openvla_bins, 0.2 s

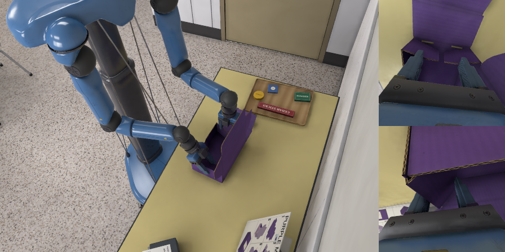R 92 188 1545, 57 68 46, 50 -73 46, 51. L 195 14 1625, 11 58 81, 86 36 -37, 74. Base. Camera 2189, -11 -58 -81

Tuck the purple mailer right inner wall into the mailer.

128 128 128 128 129 129 128 128 128 128 128 128 128 205 128 128 128
